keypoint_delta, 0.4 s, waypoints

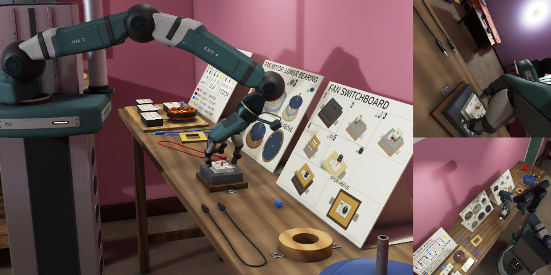R 29 444 1465, -9 94 32, -96 0 -28, 34, tips 15 13 124, 15 81 126, 7 43 73. Base. Camera 509, -1 25 97, 100 3 0

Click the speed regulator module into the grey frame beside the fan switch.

R501496500495500499504499501t500501500i500499500m500500501 B500500500
